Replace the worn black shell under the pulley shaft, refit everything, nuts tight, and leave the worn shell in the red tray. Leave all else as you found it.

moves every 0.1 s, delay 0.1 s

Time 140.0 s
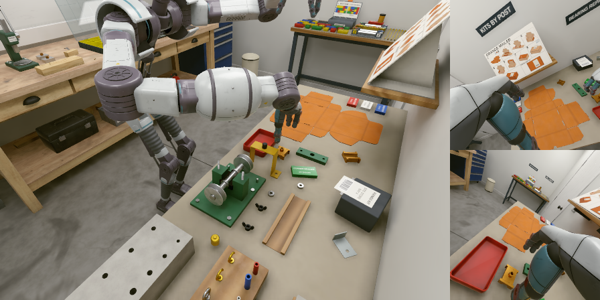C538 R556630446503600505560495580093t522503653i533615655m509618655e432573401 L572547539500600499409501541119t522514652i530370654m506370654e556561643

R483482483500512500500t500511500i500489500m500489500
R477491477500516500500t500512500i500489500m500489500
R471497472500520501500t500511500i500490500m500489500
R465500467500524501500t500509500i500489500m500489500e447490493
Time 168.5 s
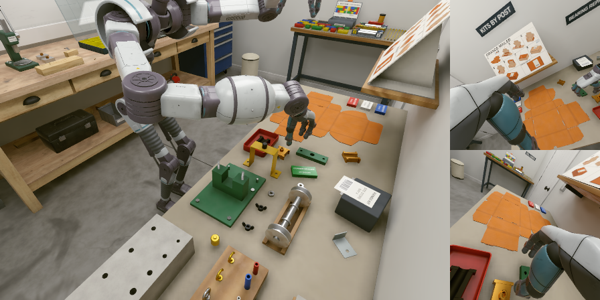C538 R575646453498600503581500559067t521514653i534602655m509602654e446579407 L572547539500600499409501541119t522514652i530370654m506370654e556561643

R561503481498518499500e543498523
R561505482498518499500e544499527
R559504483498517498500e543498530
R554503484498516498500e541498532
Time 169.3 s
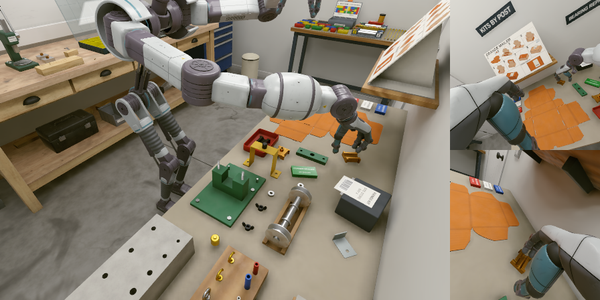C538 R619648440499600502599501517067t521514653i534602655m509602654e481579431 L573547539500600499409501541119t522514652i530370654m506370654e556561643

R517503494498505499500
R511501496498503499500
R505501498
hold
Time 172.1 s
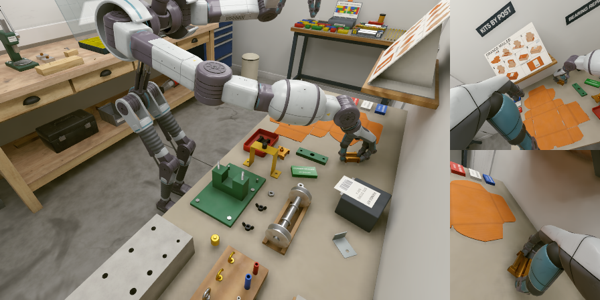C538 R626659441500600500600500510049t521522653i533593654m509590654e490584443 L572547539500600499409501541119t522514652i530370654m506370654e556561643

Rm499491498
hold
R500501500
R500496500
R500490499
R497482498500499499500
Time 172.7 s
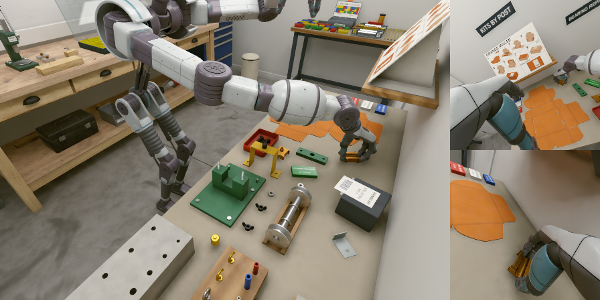C538 R626659441500600500600500510049t521522653i533593654m509590654e490584442 L572547539500600499409501541119t522514652i530370654m506370654e556561643

R491478497500498500500e489487485
R479478493501495500500e480487474
R468479489501492500500
R458478483500490500500
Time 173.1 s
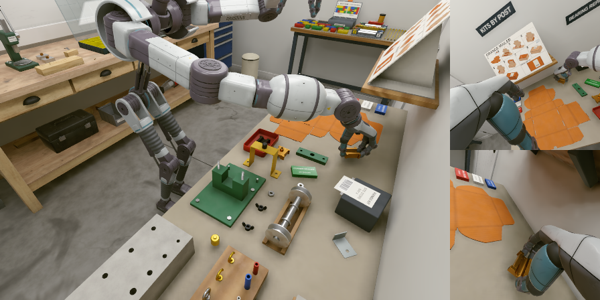C538 R624652440500600499599500512049t521522653i533593654m509590654e485580436 L573547539500600499409501541119t522514652i530370654m506370654e556561643

R451476481501488500500
R447473480501487501500e452491462
R445473480501487501500e452490466
R445471481501487501500e452491470
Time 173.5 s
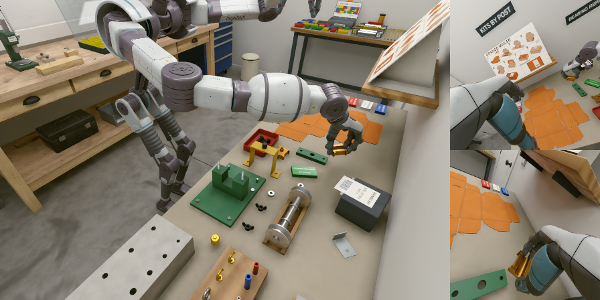C538 R603642431501600499596500529049t521522653i533593654m509590654e466576418 L573547539500600499409501541119t522514652i530370654m506370654e556561643

R444473480501487501500e453492473
R445473480501486501500e454493477
R445473479501486501500e456493480
R444477479501486501500e456494483
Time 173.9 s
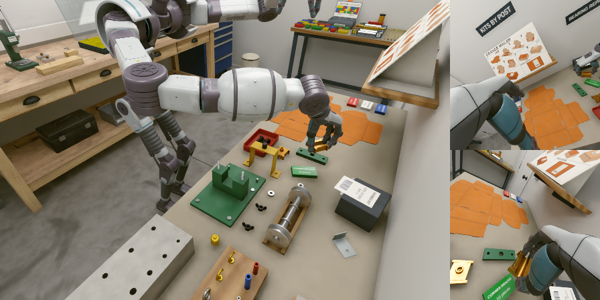C538 R580631423501600499588500547049t521522653i533593654m509590654e446572406 L573547539500600499409501541119t522514652i530370654m506370654e556561643

R441484479501486502500e456496485
R440490479501486502500e456498487
R440496478501485501500e456501490
R440499477500485501500e456500492
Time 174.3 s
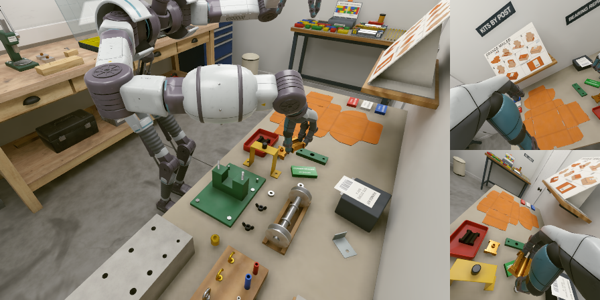C538 R556624414501600499577500564049t521522653i533593654m509590654e426571399 L572547539500600499409501541119t522514652i530370654m506370654e556561643

R440498477500485501500e457499494
R440500478501486501500e460499495
R443498479501486501500e462497497
R448499481500487502500e468496498
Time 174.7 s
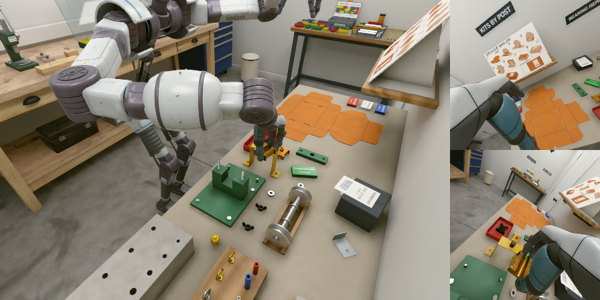C538 R531623404501600499562500579049t521522653i533593654m509590654e407571396 L572547539500600499409501541119t522514652i530370654m506370654e556561643

R454500483500489501500
R463505486500491501500
R472510489500493501500
R483518494500495501500
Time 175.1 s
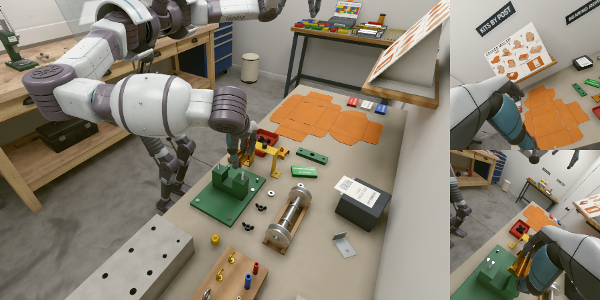C538 R513624398501600499549500587049t521522653i533593654m509590654e393570395 L572547539500600499409501541119t522514652i530370654m506370654e556561643

R491523497
R497520499
R499514499500500501500
R500506500
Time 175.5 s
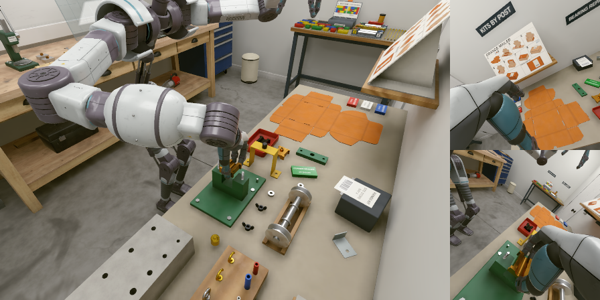C538 R506633395501600499544501590049t521522653i533593654m509590654e391572396 L573547539500600499409501541119t522514652i530370654m506370654e556561643

hold
hold
hold
R501500500501499500500
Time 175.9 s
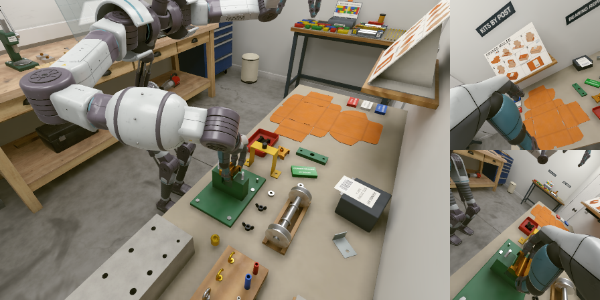C538 R506635395500600499544501590049t521522653i533593654m509590654e391572396 L572547539500600499409501541119t522514652i530370654m506370654e556561643

R501501501502499500500
R501501501502499501500
R500501500
R500502500
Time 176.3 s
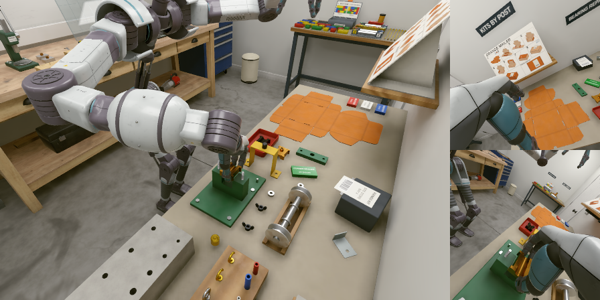C538 R507635395500600501543499590049t521522653i533593654m509590654e392573396 L573547539500600499409501541119t522514652i530370654m506370654e556561643

R499503500
R499501501
R499501502
hold
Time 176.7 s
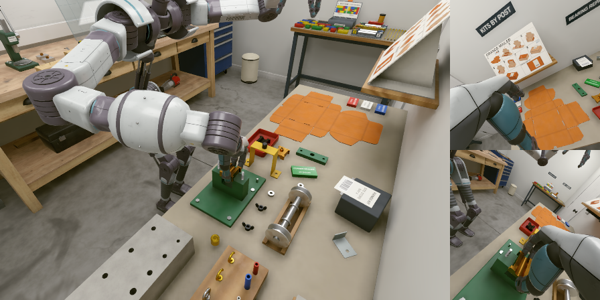C538 R506636396500600501543499590049t521522653i533593654m509590654e392573396 L572547539500600499409501541119t522514652i530370654m506370654e556561643

R500501501
R500501501
R500501500
Rt501521496m500490497
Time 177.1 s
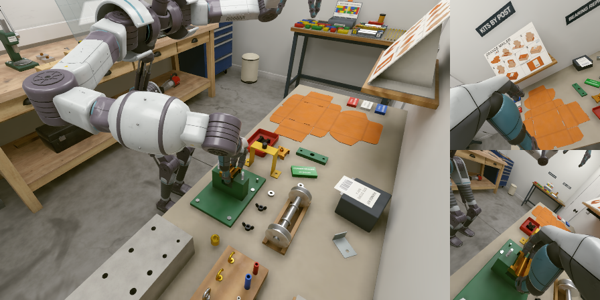C538 R506637396500600501543499590049t521522653i533593654m509590654e392573396 L573547539500600499409501541119t522514652i530370654m506370654e556561643

hold
R500499500
hold
R500500500
R500505500
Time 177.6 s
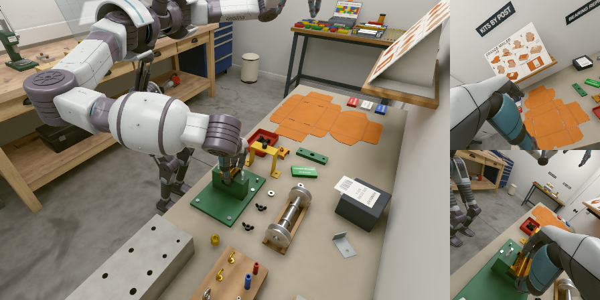C538 R506638396500600501543499590049t521522653i533593654m509590654e392574396 L573547539500600499409501541119t522514652i530370654m506370654e556561643

R500511500e502500500
R500514500
R500514500
R500513500
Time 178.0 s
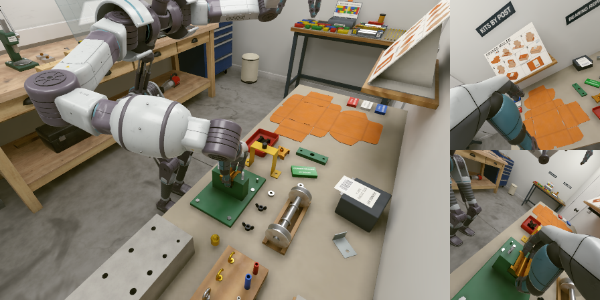C538 R506642396500600501543499590049t521522653i533593654m509590654e393574396 L572547539500600499409501541119t522514652i530370654m506370654e556561643

R500511500t501516498i500492500m500493498
R500505500t500505500i500497500m500497500
Rt500499500i500501500m500501500
hold
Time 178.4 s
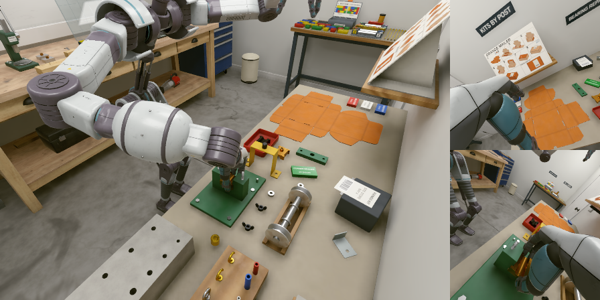C538 R506646396500600501543499590049t521522653i534593655m509590654e393575396 L573547539500600499409501541119t522514652i530370654m506370654e556561643

hold
Rt500499500i500501500m500501500
Rt500497500i500503500m500503500
Rt500494500i500508500m500510500
Rt501493500i500508500m500510500
Rt501496500i500505500
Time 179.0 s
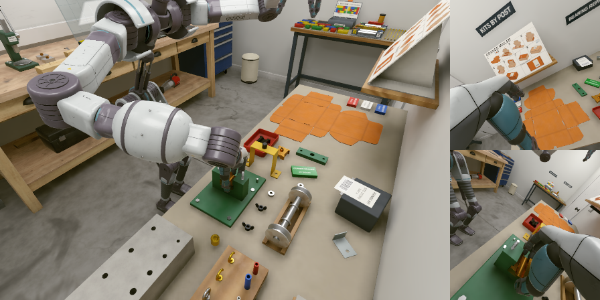C538 R506646396500600501543499590056t521518653i534596655m509593654e393575396 L572547539500600499409501541119t522514652i530370654m506370654e556561643

Ri500501500
hold
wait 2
R500492500
R500482500
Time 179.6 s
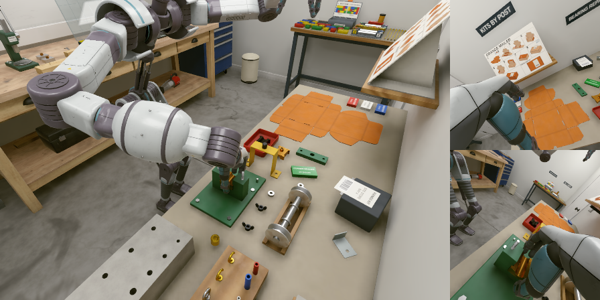C538 R506646396500600501543499590069t522513653i534602655m509602654e393575396 L572547539500600499409501541119t522514652i530370654m506370654e556561643

R500470500
R500463500
R501462499500502500500e498488499
R503466497500504500500t500503500i500498500m500498500e499488499
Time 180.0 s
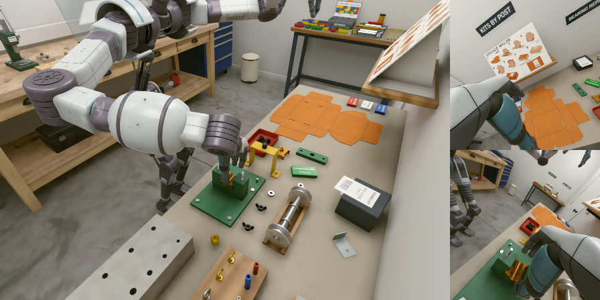C538 R506635396500600501543499590069t522513653i534602655m509602654e392573396 L572547539500600499409501541119t522514652i530370654m506370654e556561643

R506475493500509500500t500506500i500495500m500495500
R510486489501514500500t500509500i500492500m500491500
R514494484501519500500t500511500i500490500m500489500
R517499480500523500500t500511500i500489500m500489500
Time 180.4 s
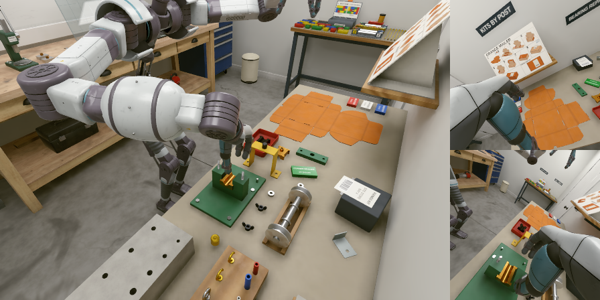C538 R509624393500600501554499584059t522518653i534598655m509598654e391569396 L572547539500600499409501541119t522514652i530370654m506370654e556561643

R518500480499525500500t500510500i500489500m500494500
R517500481499524499500t500503500i500495500m500495500
R514500483499521499500t500502500i500496500m500496500
R512502485499518499500t500499500i500499500m500499500e498496500
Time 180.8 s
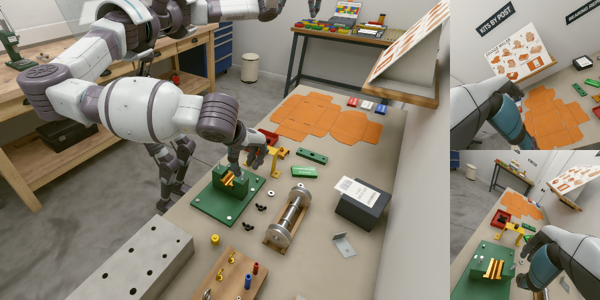C538 R516624385499600501579500561037t522529653i534586655m509588654e391569395 L572547539500600499409501541119t522514652i530370654m506370654e556561643

R513504485499518499500t500507499i500495499m500497499
R514507484499520499500t500502500i500499500m500499500
R517511481500524499500t500504499i500498499m500498499
R520513478500527500500t500499500i500502500m500500501
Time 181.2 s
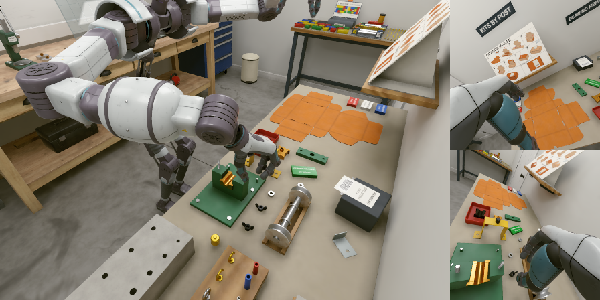C538 R522625378500600501593500537030t522533653i534582654m509584654e391569395 L572547539500600499409501541119t522514652i530370654m506370654e556561643

R521514476499529500500
R522514476499530499500
R521513476499530499500e512498500
R520513478498529500500
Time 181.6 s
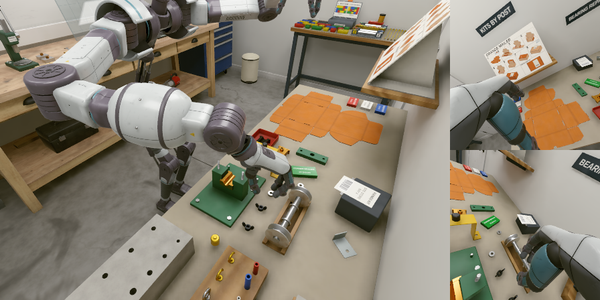C538 R531631369500600502600500496031t522532653i534584654m509584655e395570395 L572547539500600499409501541119t522514652i530370654m506370654e556561643

R519511480498525500500
R516511483499521500500
R513508486499518499500
R510506489498514499500
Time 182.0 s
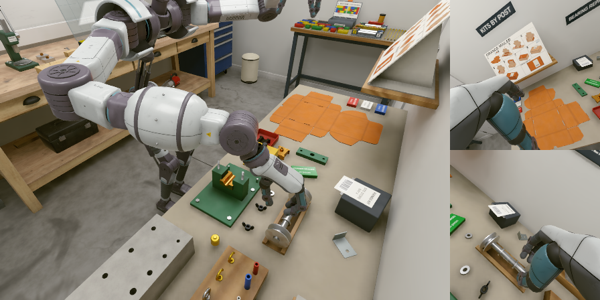C538 R539636360500600502592501460032t522532653i534584654m509584655e404570396 L572547539500600499409501541119t522514652i530370654m506370654e556561643

R506504493498509500500
R503503496499506500500
R502502498
hold
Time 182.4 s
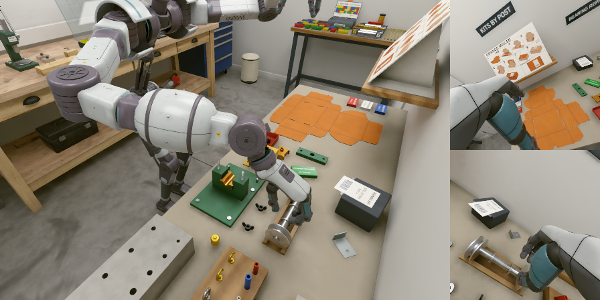C538 R542637357501600500584500446032t522532653i534584654m509584655e407571396 L572547539500600499409501541119t522514652i530370654m506370654e556561643

hold
hold
R499507500500500501500
R499514501
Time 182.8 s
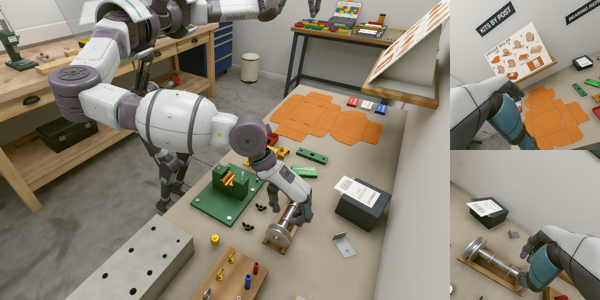C538 R542638356501600500584499446032t522532653i534584654m509584655e408571396 L572547539500600499409501541119t522514652i530370654m506370654e556561643

R500519501e503502500
R500520500
R500519500
R499519500
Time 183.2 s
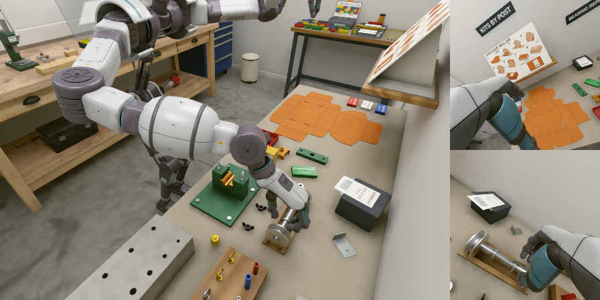C538 R542646357500600500584500446032t522532653i534584654m509584655e409572396 L573547539500600499409501541119t522514652i530370654m506370654e556561643

R499519500
R500518499
R500516500
R500514501t500500501i500501500m500497499
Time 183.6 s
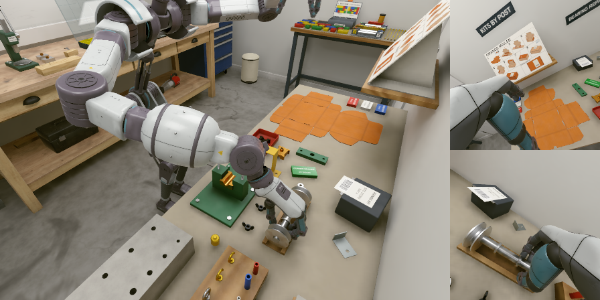C538 R541654356500600500584500446032t522532653i534584654m509584655e410575397 L572547539500600499409501541119t522514652i530370654m506370654e556561643

R501507500t500504500m500494499
R500502500
Rt500505500i500501500m500495500
Rt500504500m500496500
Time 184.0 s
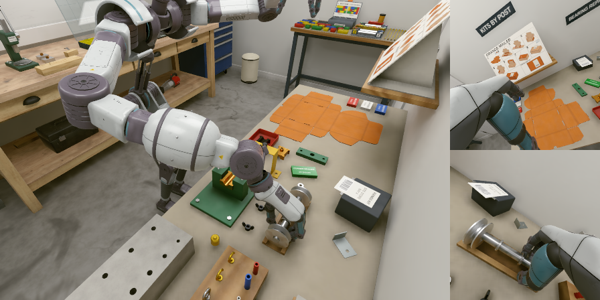C538 R542656357500600500584500446027t522535653i534585654m509579654e410576397 L572547539500600499409501541119t522514652i530370654m506370654e556561643

Rt499503500m500496500
Rt499504500i500501500m500496500
Rt500504500m500496500
Rt500504500m500496500
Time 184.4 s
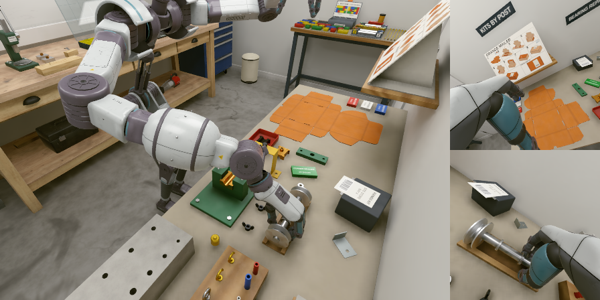C538 R542656357500600500584500446021t521539653i534586654m509575654e410576397 L572547539500600499409501541119t522514652i530370654m506370654e556561643

Rt500504500i500501500m500501500
Rt500504500m500501500
Rt500504500
Rt500504500i500501500
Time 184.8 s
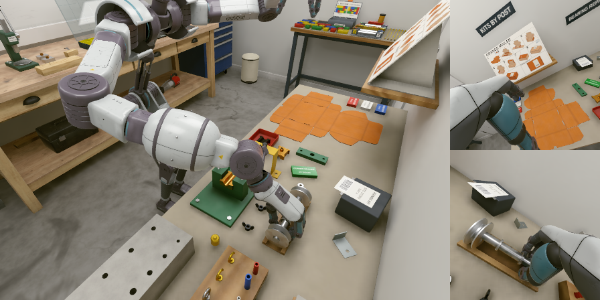C538 R541656357500600500584500446018t521543653i534587654m509575655e410576397 L572547539500600499409501541119t522514652i530370654m506370654e556561643

Rt500504500
Rt500504500
Rt500504500i500501500
Rt500504500
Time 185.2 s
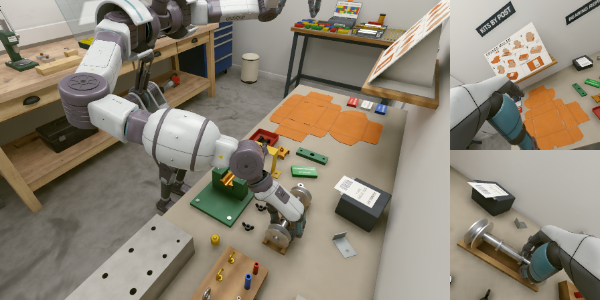C538 R541656357500600500584500446013t522548653i534588654m509575655e410576397 L572547539500600499409501541119t522514652i530370654m506370654e556561643

Rt501512495i499494499m499493497
Rt503525489i499487497m499487494
Rt505535482i498482495m498482491
Rt504529485i499487497
Ri499491498m499486493
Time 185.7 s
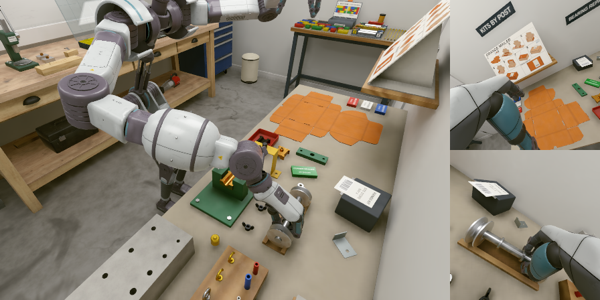C538 R541657357500600500584500446000t523560649i533579652m509570653e410577397 L572547539500600499409501541119t522514652i530370654m506370654e556561643

Rt503521489
hold
Rt503522489i499492498m499486494
hold
